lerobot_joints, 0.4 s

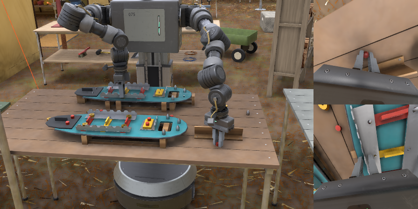R joints 102 4 -119 131 -61 -9 -60, 341 -85 74, 0 0 -100, -100 -3 0, 17. L joints 86 20 -128 35 -62 29 -101, 664 397 14, -1 1 -100, -56 -83 0, 15. Torso joints 729. Base. Camera 1900 380 734, -90 -17 -41, -17 99 -3
{"right_j1.pos": 101.6, "right_j2.pos": 3.9, "right_j3.pos": -119.1, "right_j4.pos": 130.7, "right_j5.pos": -60.8, "right_j6.pos": -8.8, "right_j7.pos": -60.1, "right_grip.pos": 15, "left_j1.pos": 86.3, "left_j2.pos": 20.4, "left_j3.pos": -128.2, "left_j4.pos": 35.4, "left_j5.pos": -62.1, "left_j6.pos": 28.8, "left_j7.pos": -101.0, "left_grip.pos": 13, "t1.pos": 729.4, "forward.pos": 0.0, "left.pos": 0.0, "turn_left.pos": 0.0}

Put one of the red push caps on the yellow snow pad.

{"right_j1.pos": 107.0, "right_j2.pos": 5.1, "right_j3.pos": -115.2, "right_j4.pos": 133.6, "right_j5.pos": -61.4, "right_j6.pos": -3.3, "right_j7.pos": -57.6, "right_grip.pos": 20, "left_j1.pos": 94.3, "left_j2.pos": 23.6, "left_j3.pos": -126.0, "left_j4.pos": 43.7, "left_j5.pos": -68.1, "left_j6.pos": 26.8, "left_j7.pos": -100.3, "left_grip.pos": 0, "t1.pos": 729.4, "forward.pos": -0.1, "left.pos": 0.0, "turn_left.pos": 0.0}
